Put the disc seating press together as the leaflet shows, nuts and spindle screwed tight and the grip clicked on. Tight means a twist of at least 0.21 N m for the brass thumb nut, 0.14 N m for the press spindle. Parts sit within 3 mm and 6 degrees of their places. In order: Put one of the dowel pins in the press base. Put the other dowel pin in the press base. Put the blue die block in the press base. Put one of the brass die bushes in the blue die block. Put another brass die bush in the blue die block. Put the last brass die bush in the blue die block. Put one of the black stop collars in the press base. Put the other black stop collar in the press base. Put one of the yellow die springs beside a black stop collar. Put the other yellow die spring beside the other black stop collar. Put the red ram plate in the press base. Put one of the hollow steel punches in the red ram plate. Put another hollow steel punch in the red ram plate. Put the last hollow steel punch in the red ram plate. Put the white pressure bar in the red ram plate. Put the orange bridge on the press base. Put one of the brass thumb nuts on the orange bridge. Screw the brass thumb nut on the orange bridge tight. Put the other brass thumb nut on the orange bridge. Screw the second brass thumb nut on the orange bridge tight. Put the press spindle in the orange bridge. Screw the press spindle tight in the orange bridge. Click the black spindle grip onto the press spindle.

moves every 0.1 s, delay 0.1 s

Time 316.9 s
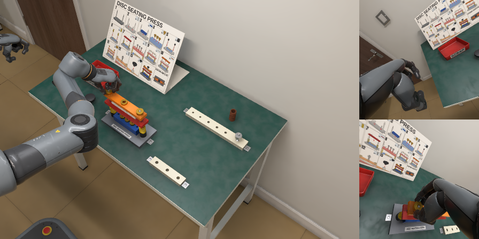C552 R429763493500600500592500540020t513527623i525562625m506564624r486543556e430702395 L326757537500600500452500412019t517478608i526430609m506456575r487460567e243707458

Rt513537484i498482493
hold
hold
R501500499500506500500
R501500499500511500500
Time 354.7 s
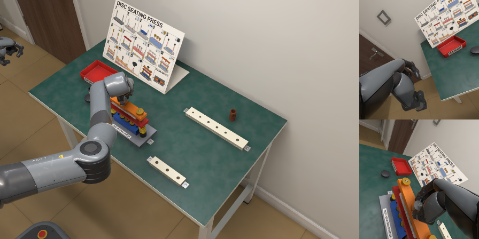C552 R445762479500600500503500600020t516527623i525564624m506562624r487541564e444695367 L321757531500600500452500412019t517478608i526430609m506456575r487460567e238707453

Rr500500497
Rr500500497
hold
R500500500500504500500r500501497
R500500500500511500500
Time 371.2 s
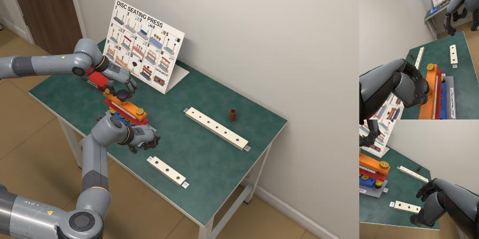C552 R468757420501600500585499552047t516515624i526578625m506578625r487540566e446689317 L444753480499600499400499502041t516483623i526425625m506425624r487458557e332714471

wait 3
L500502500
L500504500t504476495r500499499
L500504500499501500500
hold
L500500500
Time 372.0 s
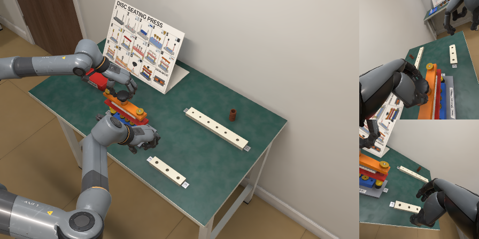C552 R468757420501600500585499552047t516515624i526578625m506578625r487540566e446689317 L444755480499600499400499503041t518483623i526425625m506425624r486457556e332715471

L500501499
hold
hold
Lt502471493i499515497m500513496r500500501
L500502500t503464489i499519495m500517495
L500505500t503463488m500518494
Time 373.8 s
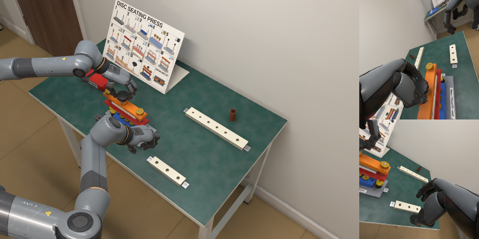C552 R468757420501600501585499552047t516515624i526578625m506578625r487540566e446689317 L444755480500600499400500503040t516482623i526426625m506426624r486457557e332715470

L500497500500500500500
L500496500
hold
L500496500
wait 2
Lt502479496i499510498m500510497
Lt500499500i500500501m500501500
Lt500501500i500499500m500499500
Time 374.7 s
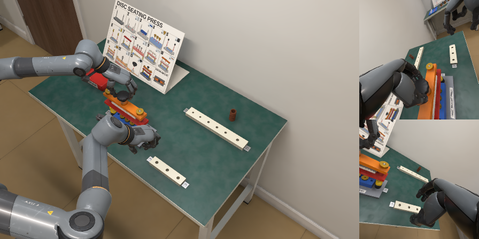C552 R469757420501600500585499552047t516515624i526578625m506578625r487540566e446689317 L444755480499600499400499503043t516484624i526425625m506425625r486457557e332715471

Lt500501500i500499500m500498500
Lt500501499i500498499m500498499
Lt500502500i500497500m500497500
Lt500507500i501492500m500492500r500501504
Lt500508500i501491500m500491500r500501505
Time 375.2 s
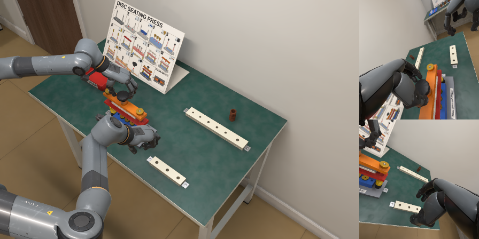C552 R468757420501600501585499552047t516515624i526578625m506578625r487540566e446689317 L444754480500600499400500503049t516487623i526422625m506422625r486457557e332715471

Lt500505500m500494500r500501505
Lr500501505
Lr500501504
Lr500501503
Lr500501502
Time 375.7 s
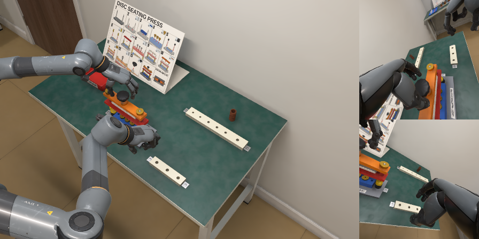C552 R468757420501600500585499552047t516515624i526578625m506578625r487540566e446689317 L444754480499600499400499503063t516493624i527414625m506414625r487460566e332715471

hold
hold
L499493499
L499485500
L494479503
L487476506e488491511
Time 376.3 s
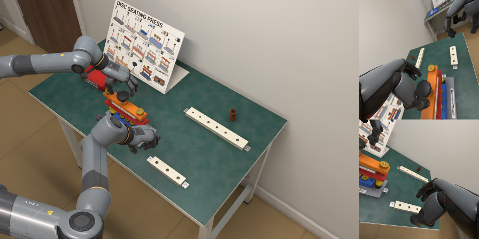C552 R469757420501600501585499552047t516515624i526578625m506578625r487540566e446689317 L443749480499600499400499503063t516493624i527414625m506414625r487460567e331713472

L474480511
L463486517500499500500
L456494520
L455498521500499500500
L455502521500499501500
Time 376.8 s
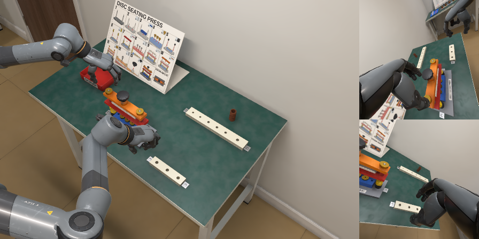C552 R468757420501600501585499552047t516515624i526578625m506578625r487540566e446689317 L424742489500600500400500501063t516493624i527414625m506414625r487460567e313714479

L455504520
L455505520500499501500
L454507520
L455509521500499501500
L456510521
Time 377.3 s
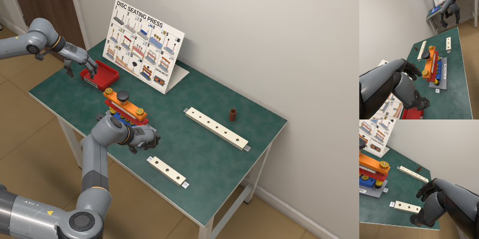C552 R468757420501600501585499552047t516515624i526578625m506578625r487540566e446689317 L399745499499600500400499500063t516493624i527414625m506414625r487460567e290714480

L457510519499499500500
L459512518
L464513517500499501500
L469513514
L477514511
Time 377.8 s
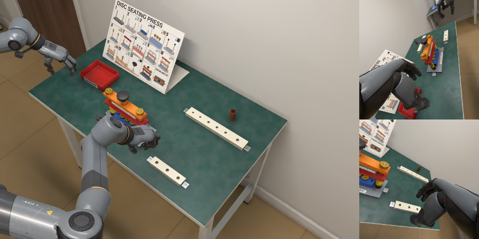C552 R468757420501600501585499552047t516515624i526578625m506578625r487540566e446689317 L379751507499600500400499498063t516493624i527414625m506414625r487460567e274713477

L484514508500499500500
L491512505e492497498
L496509502e496498499
L498505500
L499503499
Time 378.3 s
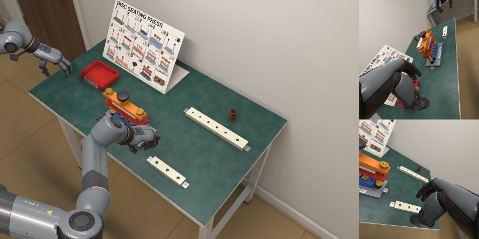C552 R468757420501600501585499552047t516515624i526578625m506578625r487540566e446689317 L373757510499600500400499497063t516493624i527414625m506414625r487460567e268712475

hold
hold
hold
hold
hold
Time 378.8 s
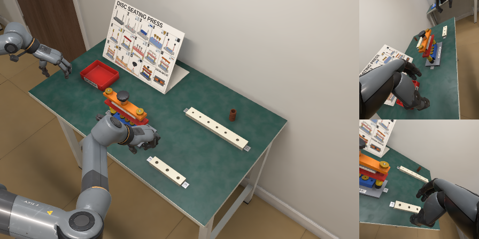C552 R468757420501600500585499552047t516515624i526578625m506578625r487540566e446689317 L373758510499600500400499497063t516493624i527414625m506414625r487460567e268712475

hold
hold
hold
hold
hold
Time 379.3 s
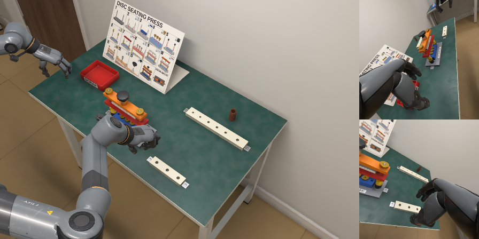C552 R468757420501600500585499552047t516515624i526578625m506578625r487540566e446689317 L373758510499600500400499497063t516493624i527414625m506414625r487460567e268712475

done
